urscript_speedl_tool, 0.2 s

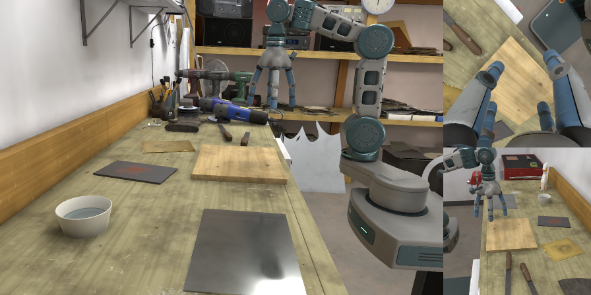R 167 135 1053, 0 100 0, -4 0 -100, 90, tips 0 -42 169, 67 0 167, 0 67 167, -67 0 167. Camera 337, 1 28 96, 100 -4 0

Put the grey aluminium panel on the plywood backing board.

speedl(in_tool([0.000, 0.000, 0.000, 0.00, 0.00, 0.00]), a=5)
rq_move(255)
set_thumb([0.000, 0.144, -0.077])
set_index([-0.073, 0.000, -0.007])
set_middle([0.000, -0.073, -0.007])
set_ring([0.073, 0.000, -0.007])
